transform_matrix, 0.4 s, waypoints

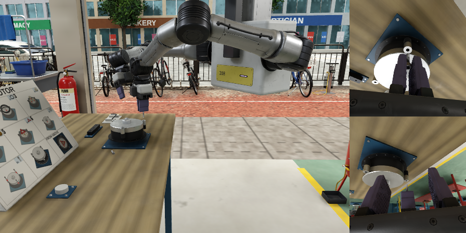R 420 -326 163, -5 39 -92, -99 -13 0, 60. L 425 -171 132, 0 0 -100, 10 100 0, 8. Base. Camera 886 799 399, -52 -81 -27, -84 54 -1
right matrix: 0.121 -0.991 -0.050 0.420 -0.911 -0.131 0.391 -0.326 -0.394 -0.002 -0.919 0.163; gripper: 0.060
left matrix: -0.995 0.096 0.001 0.425 0.096 0.995 0.001 -0.171 -0.001 0.001 -1.000 0.132; gripper: 0.008
base: 0.000 0.000 0.000

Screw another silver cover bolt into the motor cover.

right matrix: 0.121 -0.991 -0.050 0.420 -0.911 -0.131 0.391 -0.325 -0.394 -0.002 -0.919 0.163
left matrix: -0.995 0.099 0.001 0.425 0.099 0.995 -0.001 -0.171 -0.001 -0.001 -1.000 0.127; gripper: 0.000
